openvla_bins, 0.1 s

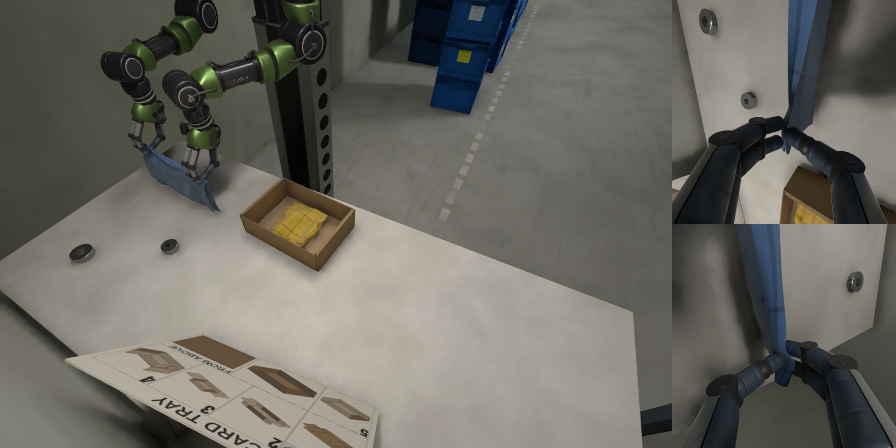R -589 -234 963, -27 88 38, -49 22 -85, 0, tips 0 -7 143, 12 7 145, -12 7 145. L -383 -132 871, -26 88 39, 49 -22 84, 0, tips 0 9 143, 12 -8 145, -12 -8 145. Base. Camera 693, -2 -66 -76

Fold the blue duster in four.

132 128 136 128 128 128 0 128 128 128 128 128 128 128 128 128 132 128 136 128 128 128 1 128 128 128 128 128 128 128 128 128 128 128 128
